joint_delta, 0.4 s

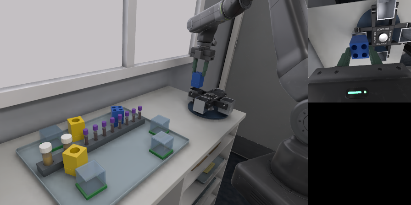R joints 1 46 65 0 70 -114, 655 -71 999, -1 0 -100, -92 -40 1, 45. Torso joints 484. Base. Camera -130 561 1264, 81 -41 -42, -41 -91 8

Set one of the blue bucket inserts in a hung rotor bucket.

R500509517499469486490 B500500500
